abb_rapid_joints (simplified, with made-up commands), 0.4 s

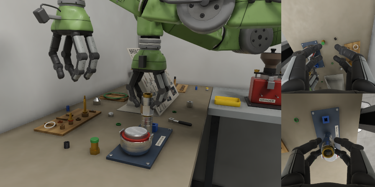R joints -48 2 60 46 127 138 -15, 399 154 122, 0 0 -100, -99 -17 0, 32, tips 18 -24 147, 18 24 147, -18 24 146, -18 -24 147. L joints 18 -9 85 41 110 159 -85, 495 332 211, 0 0 -100, 100 5 0, 32, tips 18 24 146, 18 -24 147, -18 -24 146, -18 24 147. Torso joints 794. Base. Camera 63 663 287, 56 -79 -22, -81 -58 3
T_ROB_R: MoveAbsJ [-47.8,2.1,59.7,46.2,127.4,138.1,-14.5], v10, fine, tool0;
T_ROB_R: g_MoveTo 31.6;
T_ROB_R: Set_thumb [18.5,-23.9,146.5];
T_ROB_R: Set_index [18.4,23.7,146.5];
T_ROB_R: Set_middle [-18.4,23.9,146.5];
T_ROB_R: Set_ring [-18.4,-23.6,146.8];
T_ROB_L: MoveAbsJ [17.7,-9.0,84.9,41.1,109.7,159.4,-84.9], v10, fine, tool0;
T_ROB_L: g_MoveTo 31.9;
T_ROB_L: Set_thumb [18.4,24.0,146.5];
T_ROB_L: Set_index [18.4,-23.8,146.5];
T_ROB_L: Set_middle [-18.4,-23.6,146.4];
T_ROB_L: Set_ring [-18.4,23.5,146.8];
Set_torso [793.9];
Set_base [0.0,0.0,0.0];

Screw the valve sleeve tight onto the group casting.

T_ROB_R: MoveAbsJ [-47.9,0.0,66.2,38.4,131.6,132.0,-62.2], v80, fine, tool0;
T_ROB_R: g_MoveTo 31.5;
T_ROB_R: Set_thumb [18.1,-24.2,146.7];
T_ROB_R: Set_index [18.4,23.6,146.6];
T_ROB_R: Set_middle [-18.4,23.6,146.4];
T_ROB_R: Set_ring [-18.4,-24.4,146.5];
T_ROB_L: Set_thumb [18.6,24.7,146.8];
T_ROB_L: Set_index [18.4,-23.9,147.2];
T_ROB_L: Set_middle [-18.4,-23.6,146.7];
T_ROB_L: Set_ring [-18.4,23.8,146.8];
Set_base [0.2,0.0,0.0];
